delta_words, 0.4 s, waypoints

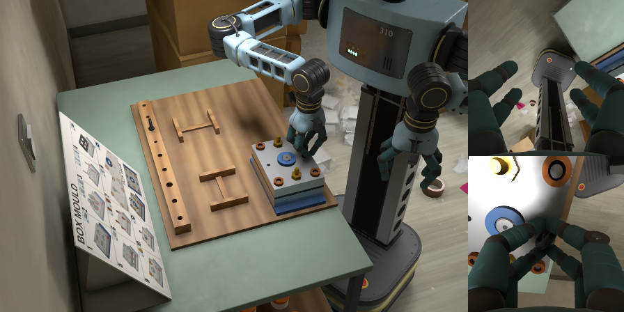R 151 920 1009, 1 100 0, 89 -1 46, 0, tips 19 -7 130, 19 7 130, -19 7 130, -19 -6 130. L 330 791 783, 0 100 1, -94 0 34, 61, tips 19 39 131, 19 -39 131, -19 -38 131, -19 38 131. Base. Camera 1037, -2 68 73, 100 4 0

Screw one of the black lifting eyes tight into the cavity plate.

R up 15 ccw 50 open 1t500502499i500498499m500496499r500502498 L right 0 tipaway 0 open 1r500500500 B500500500
